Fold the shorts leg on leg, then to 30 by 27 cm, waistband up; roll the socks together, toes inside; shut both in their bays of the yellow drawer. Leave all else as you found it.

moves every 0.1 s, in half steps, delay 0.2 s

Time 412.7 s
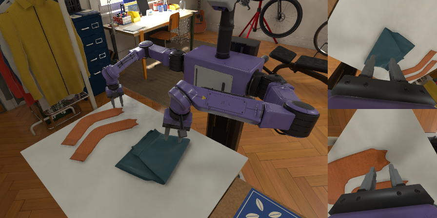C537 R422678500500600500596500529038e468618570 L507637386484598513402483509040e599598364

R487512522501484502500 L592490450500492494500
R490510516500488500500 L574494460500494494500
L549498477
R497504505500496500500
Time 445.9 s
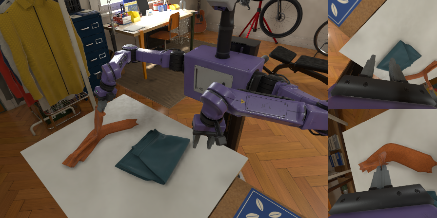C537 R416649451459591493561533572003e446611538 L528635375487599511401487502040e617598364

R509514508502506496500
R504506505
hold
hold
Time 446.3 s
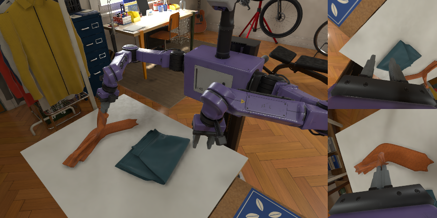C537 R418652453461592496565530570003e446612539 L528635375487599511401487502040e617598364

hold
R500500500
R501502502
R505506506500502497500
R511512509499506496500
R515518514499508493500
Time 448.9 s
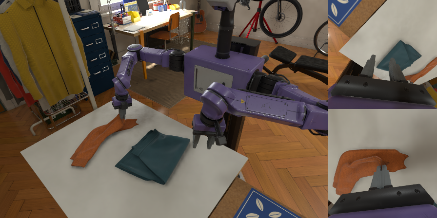C537 R436676468486599499589513545003e452616552 L528635375487599511401487502040e617598364

R526532515497510490500
R524530513498510491500
R522526510498510494500
R518522508498508494500
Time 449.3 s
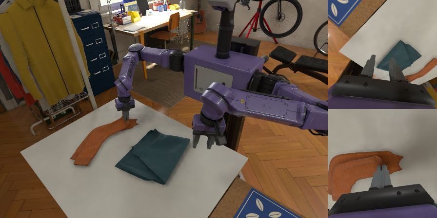C537 R439681470490600498591509540003e453617554 L528635375487599511401487502040e617598364

R514516507
hold
hold
hold
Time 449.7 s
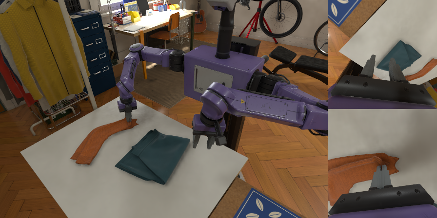C537 R442684472493600498593507537003e455617555 L528635375487599511401487502040e617598364

hold
R500502500502500496500
R500504500504502489500
R499506498507502481500
R499508498509500474500
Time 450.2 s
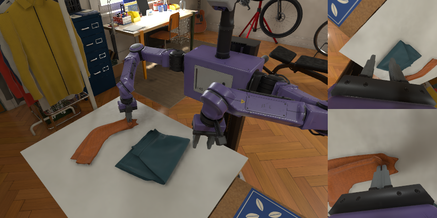C537 R442685472495600498593505537003e454617555 L528635375487599511401487502040e617598364

R496508498511500470500
R496508498514500467500
R496506498514500464500
R496504498514500464500e479506457
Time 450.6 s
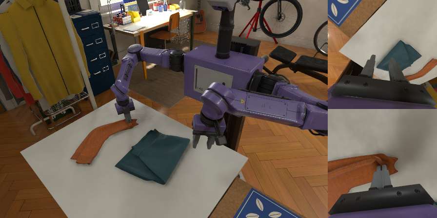C537 R442686472510599504593489536003e452617551 L528635375487599511401487502040e617598364

R495504497514500464500
R495502497514500464500
R493502498514500464500
R493500498514500464500
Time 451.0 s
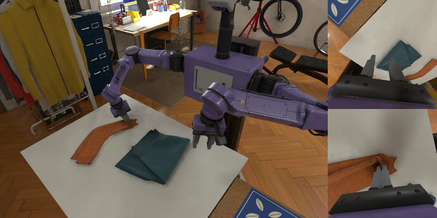C537 R441687471527596511589471535003e449617546 L528635375487599511401487502040e617599364

R492500497514500464500
R492498497514500464500e483512443
R490498495513500466500
R492498497512500468500
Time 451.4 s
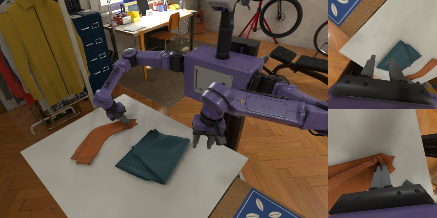C537 R440687471547586519580449531003e445618536 L528635375487599511401487502040e617599364

R492498497509500474500
R493498498509500479500
hold
hold
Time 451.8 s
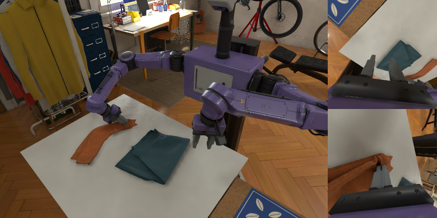C537 R438686470560576523571436528002e443620528 L528635375487599511401487502040e617598364

hold
hold
hold
R499496498502500499520
R499492498500500500500
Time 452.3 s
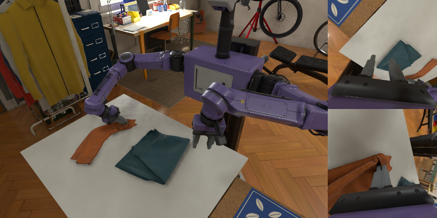C537 R438686470562575524570433527002e443620527 L528635375487599511401487502040e617598364

R493490498498500504500
R490494495495500510500
R485496495492500518500
R485496495489500528500
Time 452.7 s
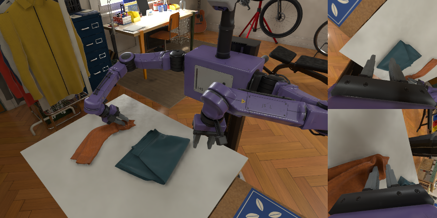C537 R438685470562575524570434527022e443619527 L528635375487599511401487502040e617598364

R485498495488500532500
R484500493486500536500
R481502493486500536500
R479504491486500536500
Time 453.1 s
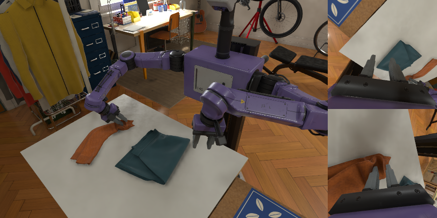C537 R436685469552583521577444530022e444619531 L528635375487599511401487502040e617598364

R478504490486500536500
R475506490486500536500
R472506489486500536500
R472506489486500536500
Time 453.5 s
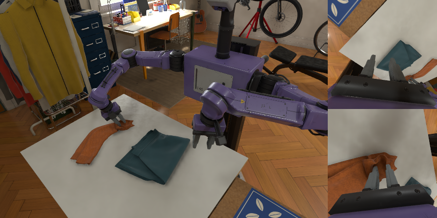C537 R432685468533593513587464534022e446618537 L528635375487599511401487502040e617598364

R472506489486500536500
R472504489486500533500
R477498491488500526500
R481492493493500519500
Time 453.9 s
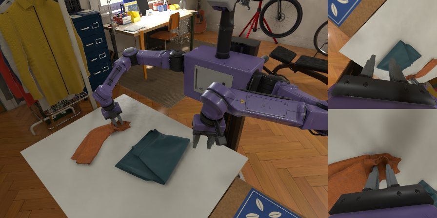C537 R428686466517598507592482536022e447617540 L528635375487599511401487502040e617598364

R484486493495500512500
R486480493496500511500
R489480496497500508500
R493482498
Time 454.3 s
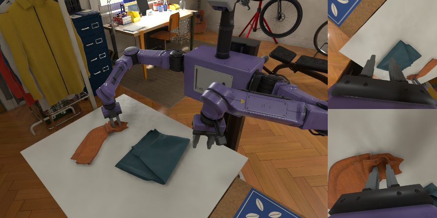C537 R425685465504600502593496536022e448617543 L528635375487599511401487502040e617598364

R496488498
hold
hold
R500498500
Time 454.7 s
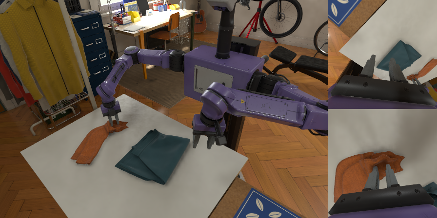C537 R424683464501600500593499536022e448617544 L528635375487599511401487502040e617598364

hold
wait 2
R494496500498500501534
R490494498
R482490497
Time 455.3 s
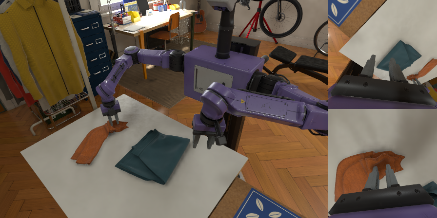C537 R423682464501600500593499536022e448617544 L528635375487599511401487502040e617598364

R479490497
R475490495
R471494493501500502500
R468502490
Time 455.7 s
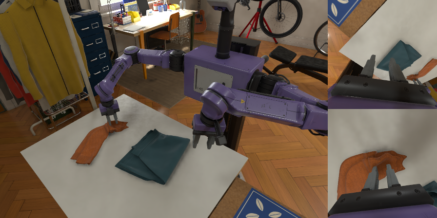C537 R421681464500600500593500536054e448616543 L528635375487599511401487502040e617598364

R470508489
R477516491e494510484 Le500500500
R485522495
R492526497
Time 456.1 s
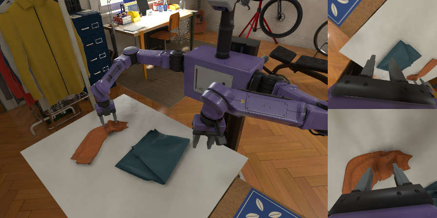C537 R416681463500600500593500536056e446616540 L528635375487599511401487502040e617598364

R496528498498500501500
R500526500
R500522500
R500514500
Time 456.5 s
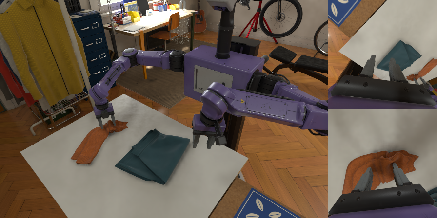C537 R415685462500600500593500537056e446618539 L528635375487599511401487502040e617598364

hold
hold
hold
hold
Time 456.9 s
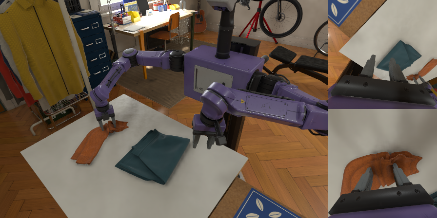C537 R415688462500600500593500537056e446618539 L528635375487599511401487502040e617598364

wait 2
R500502500
R500504500
hold
R500504500
hold
R500504500
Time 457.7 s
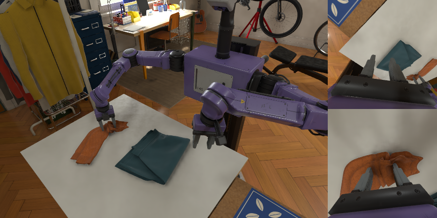C537 R415688462500600500593501537056e446618539 L528635375487599511401487502040e617598364

hold
R500504500
hold
R500504500
hold
R500504500
hold
hold
R500504500
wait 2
R501504502500500500490
R500506500500500500490
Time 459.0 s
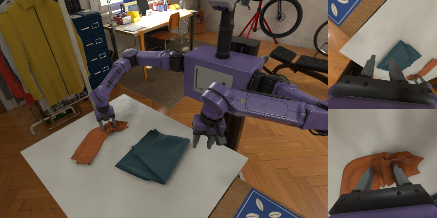C537 R415689462500600500593501536056e446619538 L528635375487599511401487502040e617598364

hold
R498504501
R498504501500500500492
hold
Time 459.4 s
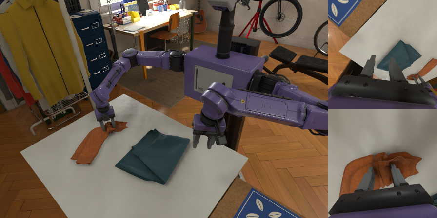C537 R415689462500600500593500536046e446619538 L528635375487599511401487502040e617598364

hold
R500506500
R500506500500500500490
R500504500500500500490
R498504501500500500503
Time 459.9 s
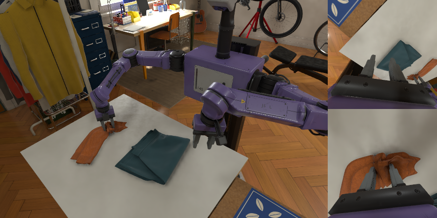C537 R415689462500600500593500536029e446619538 L528635375487599511401487502040e617598364

R498506501
R498506501500500500490
R500504500501500502490
R500504500501500502490
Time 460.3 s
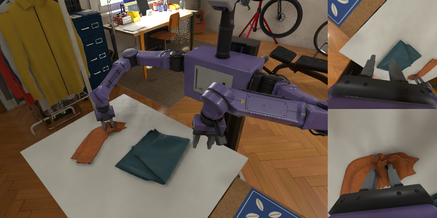C537 R415689462500600499593500536032e446618539 L528635375487599511401487502040e617598364

R500506500
R498506501500500500490
R498506501500500500490
hold
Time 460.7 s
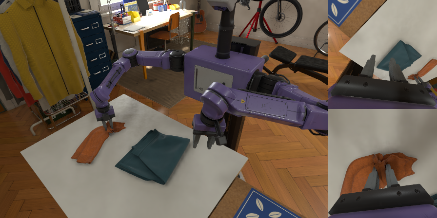C537 R415689462499600500593501536023e446618538 L528635375487599511401487502040e617598364

hold
R498506501502500499493
R498506501502500499493
R498506501500500500493
R501506502500500500495
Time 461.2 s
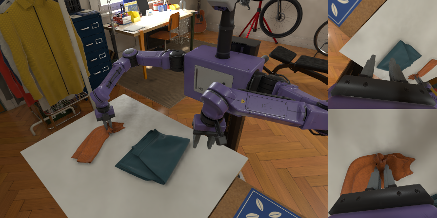C537 R415689462500600500593501536010e446618538 L528635375487599511401487502040e617598364

R501506502500500500495
R501506502500498500495
hold
hold
R498506501502500499500
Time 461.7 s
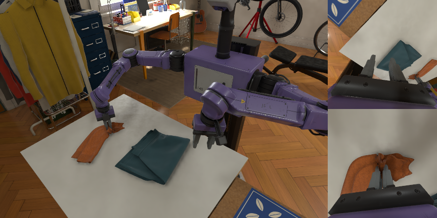C537 R415689462499600499593501536009e446618539 L528635375487599511401487502040e617598364

hold
hold
hold
hold
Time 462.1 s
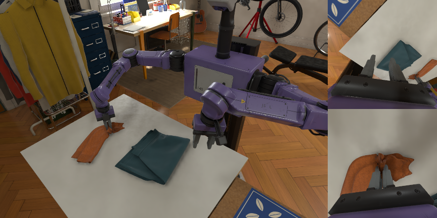C537 R415689462500600500593500536009e446618538 L528635375487599511401487502040e617598364

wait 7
R501504502 L497498500
R501496502e500490500 L498490501e500490500
R498480501e500476500 L500474500e500474500
R498460501e500458500 L500456500e500456500
R500440500e501444502 L500440500e500442500
R503428500e501436502 L500430500e498434501
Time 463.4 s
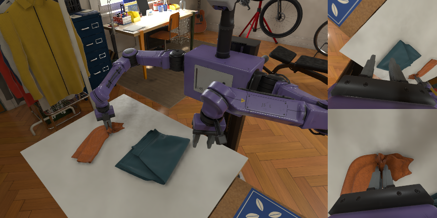C537 R414687462500600500593500536009e446616538 L528632375487599511401487502040e617595364

R502428499e501436502 L500430500e498434501
R500436500e501438502 L500436500e500438500
R500438500e500440500 L500438500e500440500
R500440500e500440500 L500440500e500440500
